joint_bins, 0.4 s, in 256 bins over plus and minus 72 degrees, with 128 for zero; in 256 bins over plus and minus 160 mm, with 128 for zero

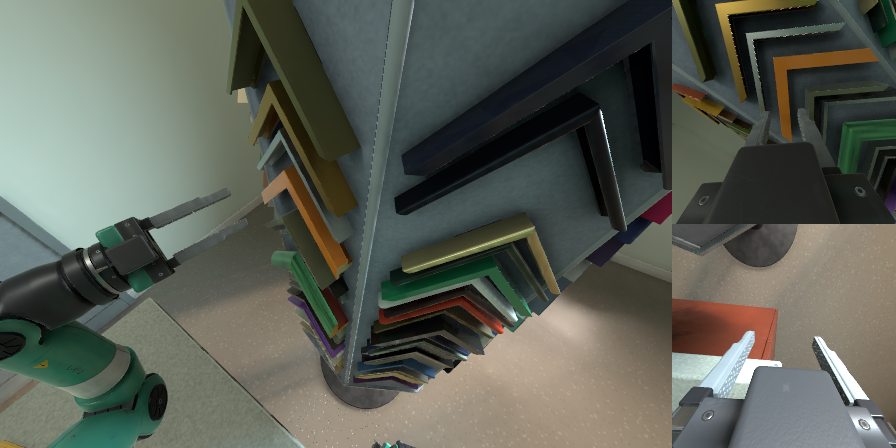R joints -20 29 26 0 -55 20, 326 -82 981, 0 0 -100, 0 -100 0, 80. L joints 48 32 144 -116 88 132, 393 312 1631, 96 -27 0, -19 -68 -70, 37. Torso joints 641. Base. Camera 266 44 1878, 56 38 -73, 56 -83 0

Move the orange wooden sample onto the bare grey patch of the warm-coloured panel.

128 128 128 128 128 128 255 108 133 115 108 122 123 118 128 128 128 128
